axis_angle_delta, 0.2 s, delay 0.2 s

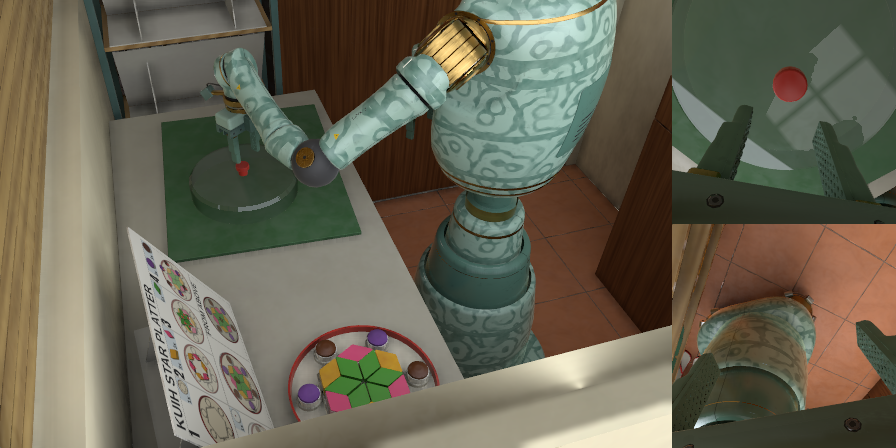R 294 -175 -8, 0 1 -100, 0 -100 -1, 110. L 483 336 131, -1 0 -100, -12 -99 0, 50. Base. Camera -380 1249 1034, 41 -61 -67, -83 -56 0

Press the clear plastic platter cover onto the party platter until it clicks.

right position: 0.0 0.0 0.0
left position: 1.5 -1.0 -1.3; rotation: 0.11 -0.32 -0.94 1.7
base: 0.0 0.0 0.0
